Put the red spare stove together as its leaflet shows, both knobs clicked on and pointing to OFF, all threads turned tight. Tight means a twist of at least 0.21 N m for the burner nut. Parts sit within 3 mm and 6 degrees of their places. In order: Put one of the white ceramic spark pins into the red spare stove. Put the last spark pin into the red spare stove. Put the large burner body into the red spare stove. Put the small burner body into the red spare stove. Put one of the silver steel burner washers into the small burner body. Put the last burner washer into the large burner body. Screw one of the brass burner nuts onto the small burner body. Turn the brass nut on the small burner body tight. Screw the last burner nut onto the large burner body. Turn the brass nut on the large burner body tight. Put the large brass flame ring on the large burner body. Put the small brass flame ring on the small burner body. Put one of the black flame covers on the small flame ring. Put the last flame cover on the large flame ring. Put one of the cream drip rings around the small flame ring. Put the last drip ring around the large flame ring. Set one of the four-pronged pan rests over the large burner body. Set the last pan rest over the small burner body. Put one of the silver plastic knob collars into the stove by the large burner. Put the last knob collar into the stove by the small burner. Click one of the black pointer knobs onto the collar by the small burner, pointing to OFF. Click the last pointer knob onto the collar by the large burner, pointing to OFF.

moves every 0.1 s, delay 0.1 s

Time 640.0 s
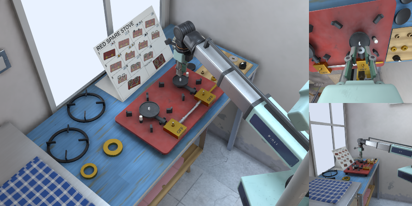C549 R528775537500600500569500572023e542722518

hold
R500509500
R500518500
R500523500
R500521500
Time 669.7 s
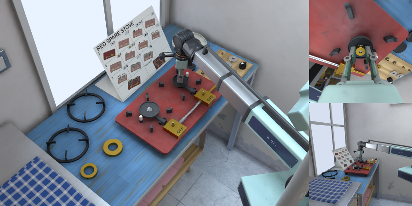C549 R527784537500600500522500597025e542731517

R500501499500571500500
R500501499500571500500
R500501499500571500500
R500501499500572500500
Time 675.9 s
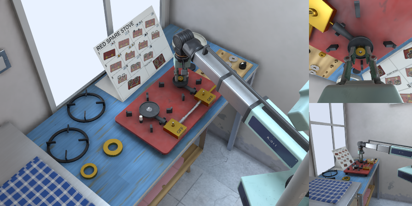C549 R527785537500600500400500497025e542731517

R500500500500567500500
R500500500500569500500
R500500500500570500500
R500500500500570500500
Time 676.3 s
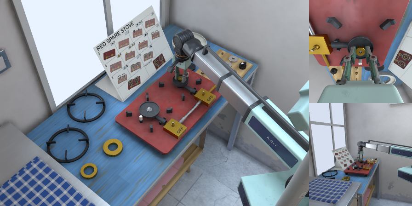C549 R527785537500600500425500566025e542731517

R500500500500570500500
R500500500500570500500
R501500500500570500500
R501500500500570500500
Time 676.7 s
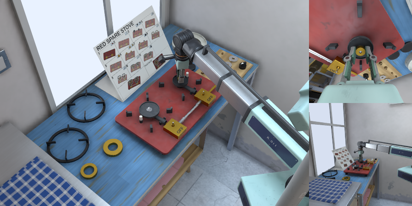C549 R527785537500600500498500600025e542731517

R501500499500570500500
R500500499500570500500
R500500499500570500500
R500500499500570500500
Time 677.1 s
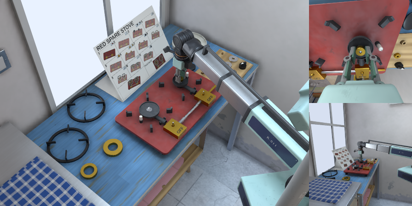C549 R527785537500600500573500569025e542731517

R500500499500570500500
R500500499500570500500
R500500499500570500500
R500500499500570500500
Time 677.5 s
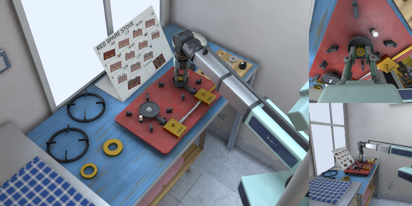C549 R527785537500600500600500493025e542731517

R500500499500570500500
R500500499500570500500
R500500499500570500500
R500500499500570500500
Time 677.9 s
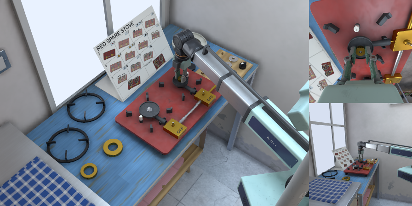C549 R527785537500600500562500422025e542731517

R500500499500566500500
R500500499500547500500
hold
hold
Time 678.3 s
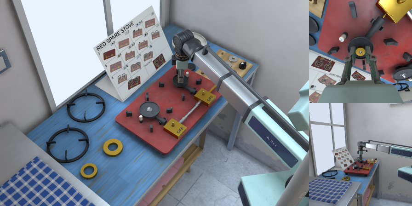C549 R528785537500600500491500400025e542731517

R500500500500502500500
hold
hold
R500500500500500500511
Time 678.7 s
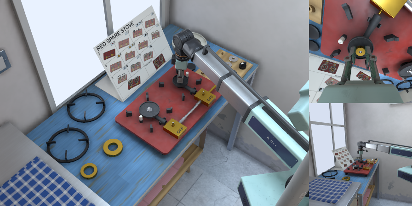C549 R528785537500600500484500401025e542731517

hold
hold
hold
R500500500500487500500
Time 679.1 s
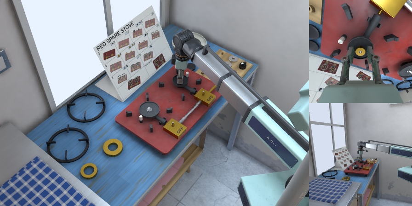C549 R528785537500600500484500401036e542731517

R500500500500464500500
R500500500500443500500
R500500500500432500500
R500500500500429500500
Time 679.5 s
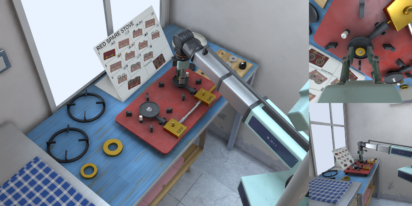C549 R528785537500600500527500404036e542731517

R500500500500428500500
R500500500500428500500
R500500500500428500500
R500500500500428500500
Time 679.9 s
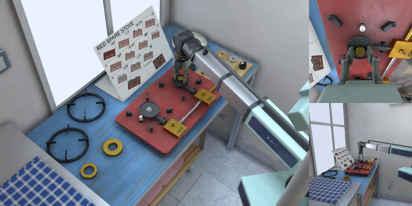C549 R528785537500600500590500457036e542731517

R500500500500428500500
R500500500500428500500
R500500500500428500500
R500500500500428500500
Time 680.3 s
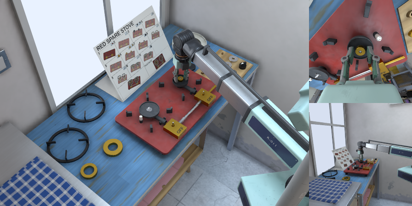C549 R528785537500600500592500540036e542731517

R500500500500428500500
R500500500500428499500
R500500500500428499500
R499500500500428500500
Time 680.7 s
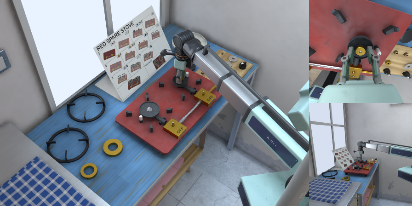C549 R528785537500600500530500595036e542731517

R500500500500427500500
R500500500500427500500
R500500500500428500500
R500500500500428500500
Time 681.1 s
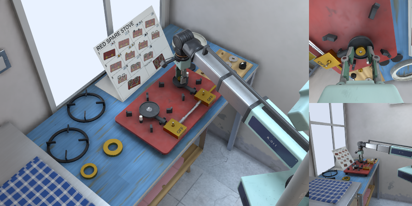C549 R527785537500600500447500585036e542731517

R500500500500428500500
R500500500500440500500
R500500500500463500500
R500500500500484500464
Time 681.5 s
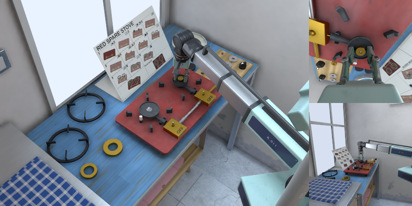C549 R527785537500600500403500523036e542731517

hold
hold
hold
hold
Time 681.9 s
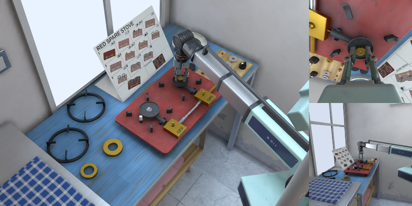C549 R527785537500600500401500515025e542731517

hold
R500500500500513500500
R500500500500536500500
R500500500500557500500
R500500500500568500500
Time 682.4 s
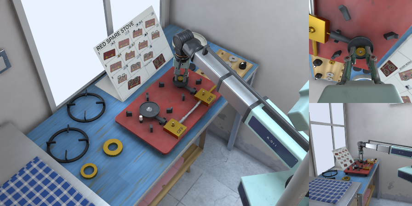C549 R527785537500600500405500530025e542731517

R500500500500571500500
R500500500500572500500
R500500500500572500500
R500500500500572500500
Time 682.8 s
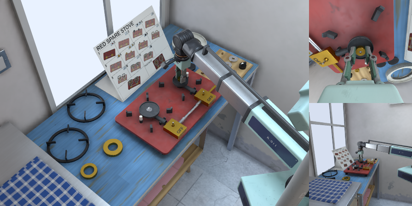C549 R527785537500600500457500590025e542732517

R500500500500572500500
R500500500500572500500
R500500499500572500500
R500500499500572500500
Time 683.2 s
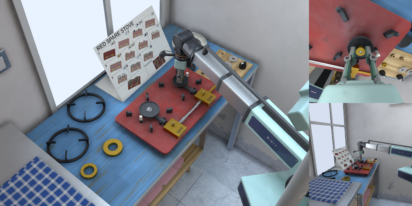C549 R527785537500600500539500592025e542732517

R500500499500572500500
R500500499500573500500
R500500499500573500500
R500500499500572500500
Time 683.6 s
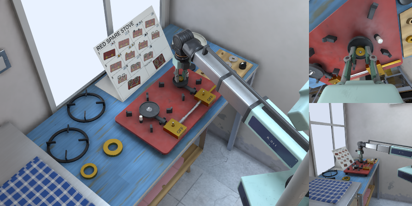C549 R527785537500600500595500530025e542732517

R500500499500572500500
R500500499500572500500
R500500499500572500500
R500500499500572500500
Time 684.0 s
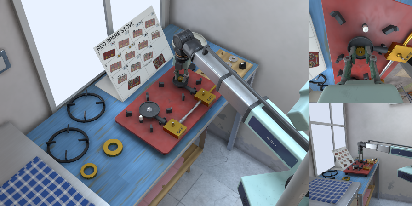C549 R527785537500600500585500448025e542732517

R500500499500572500500
R500500499500573500500
R500500499500560500500
R500500499500537500500
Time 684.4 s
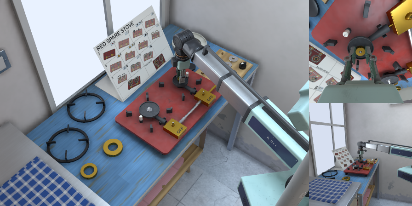C549 R527785537500600500517500401025e542732517

hold
hold
hold
hold
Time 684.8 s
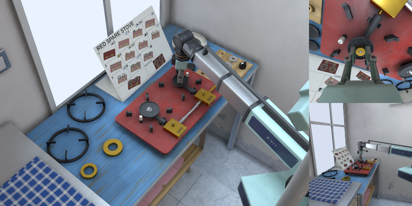C549 R527785537500600500484500401025e542732517

R500500500500500500511
hold
hold
hold
R500500500500496500500
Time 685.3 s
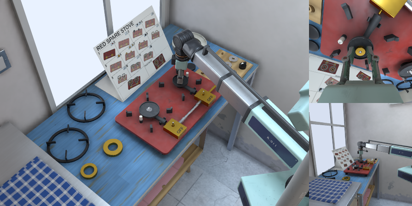C549 R527785537500600500484500401036e542732517

R500500500500476500500
R500500500500453500500
R500500500500436500500
R500500500500430500500
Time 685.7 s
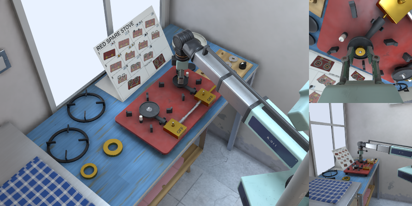C549 R527785537500600500507500400036e542732517

R500500500500428500500
R500500500500428500500
R500500500500428500500
R500500500500428500500
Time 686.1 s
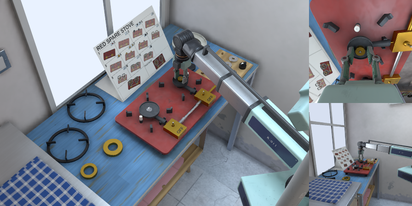C549 R527785537500600500572500431036e542732517

R500500500500428500500
R500500500500428500500
R500500500500428500500
R500500500500428500500
